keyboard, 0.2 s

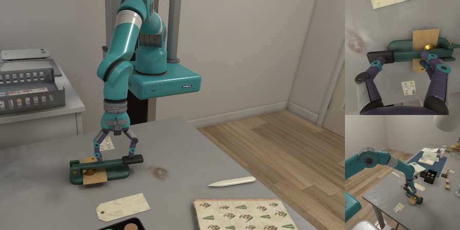R -122 447 641, 1 99 -14, -96 -3 -28, 70, tips 0 -43 122, 10 42 123, -10 42 123. Camera 506, 3 44 90, 100 -7 0

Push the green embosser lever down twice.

> r4
